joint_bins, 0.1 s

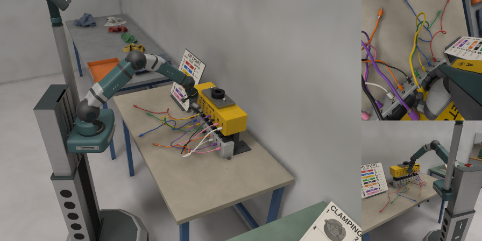R joints -30 47 83 29 -95, 637 286 1013, 59 -36 -73, -26 77 -59, 3, tips 17 34 107, 20 58 108, 7 46 62. Torso joints 749. Base. Camera 516 -1315 2060, 0 83 -56, 100 0 -1

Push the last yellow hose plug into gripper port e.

128 128 128 128 128 0 128 128 128 128 128 128 128 128 128 128 128 128 128
